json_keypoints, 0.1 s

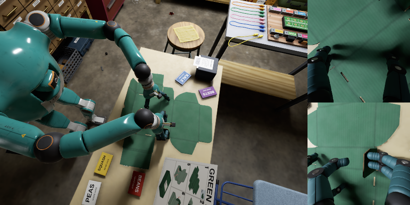R 747 -71 58, 37 20 -91, 11 -98 -17, 39, tips 0 -29 129, 12 26 131, -12 28 131. L 683 48 19, 36 -26 -90, -63 -78 -3, 126, tips 0 75 146, 12 -74 147, -12 -74 147. Base. Camera 723 -275 769, -8 41 -91, 98 19 0
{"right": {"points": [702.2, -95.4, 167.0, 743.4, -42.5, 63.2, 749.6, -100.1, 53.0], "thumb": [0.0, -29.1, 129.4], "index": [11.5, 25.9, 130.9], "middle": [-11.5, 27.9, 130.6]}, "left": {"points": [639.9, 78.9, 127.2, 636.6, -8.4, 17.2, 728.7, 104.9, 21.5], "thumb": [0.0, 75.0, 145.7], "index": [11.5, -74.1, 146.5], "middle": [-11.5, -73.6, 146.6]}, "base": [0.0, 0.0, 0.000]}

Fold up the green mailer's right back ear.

{"right": {"points": [703.7, -76.6, 149.4, 743.3, -18.0, 48.1, 750.5, -74.9, 35.0], "thumb": [0.0, -29.0, 129.4], "index": [11.5, 27.5, 130.9], "middle": [-11.5, 26.8, 130.2]}, "left": {"points": [641.9, 81.6, 110.0, 638.2, -1.9, 0.2, 726.0, 102.5, 2.6], "thumb": [0.0, 72.8, 146.6], "middle": [-11.5, -66.8, 149.1]}, "base": [-0.1, -0.1, 0.000]}
